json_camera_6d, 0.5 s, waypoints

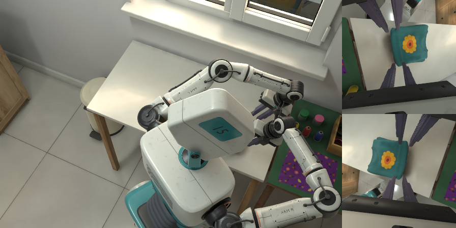R 319 114 1581, -35 29 89, 86 49 18, 24. L 369 11 1644, -40 39 83, -83 -53 -15, 24. Base. Camera 1541, -1 -52 -85
{"right": {"position": [0.319, 0.114, 1.581], "rotation": [0.382, -0.825, 0.417, 0.856, 0.486, 0.178], "gripper": 0.024}, "left": {"position": [0.369, 0.011, 1.644], "rotation": [-0.380, 0.754, -0.535, -0.834, -0.529, -0.154], "gripper": 0.024}, "base": [0.000, 0.000, 0.000]}

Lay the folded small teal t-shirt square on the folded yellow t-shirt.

{"right": {"position": [0.307, 0.083, 1.539], "rotation": [0.380, -0.826, 0.417, 0.918, 0.394, -0.056], "gripper": 0.024}, "left": {"position": [0.357, -0.021, 1.602], "rotation": [-0.380, 0.752, -0.538, -0.907, -0.417, 0.058], "gripper": 0.024}, "base": [0.000, 0.000, 0.000]}
